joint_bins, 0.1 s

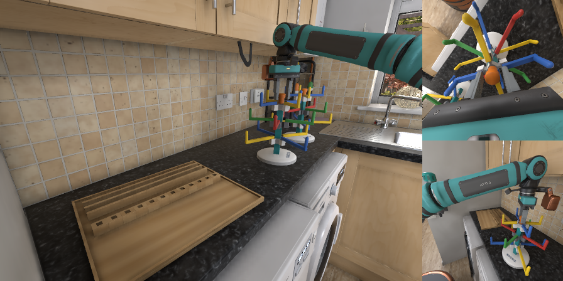R joints -5 11 63 0 105 18, 741 61 272, 1 0 -100, 22 98 0, 41. Base. Camera 132 698 363, 85 -43 -31, -46 -89 -2

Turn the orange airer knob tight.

128 128 128 128 128 119 52 128 128 128
